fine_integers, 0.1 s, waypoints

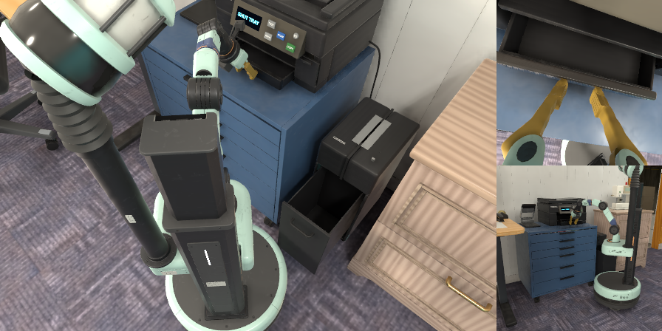R 455 -102 696, 37 -38 -85, -71 -71 0, 40. Camera -398 -83 1388, 58 -1 -81, -5 -100 -2
45464,-10236,69566,26113,-10792,7530,3986

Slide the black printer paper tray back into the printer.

46974,-11776,69736,25877,-10712,8026,3981
